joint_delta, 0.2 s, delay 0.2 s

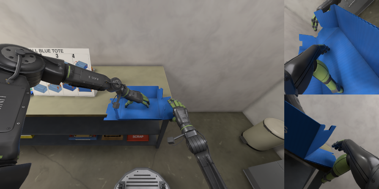R joints -17 17 -9 125 -5 -20 22, 452 -171 18, 73 18 -66, 66 8 75, 96, tips 14 -14 122, 21 106 124, 4 106 125, -12 107 121, -28 103 103. L joints 107 21 -137 92 -25 19 106, 489 32 8, 14 -1 -99, -3 100 -2, 96, tips 15 23 117, 21 -116 118, 2 -117 119, -13 -117 116, -28 -114 95. Torso joints 369. Base. Head 0 46. Camera 99 0 519, 70 0 -72, 0 -100 0

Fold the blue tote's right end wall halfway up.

R577559477576569338506500t501503501i500500500m500499500r500499500l500502499 L486502502494499502494500t500497501i500501500m502501501r500500500l500500500 B500500500
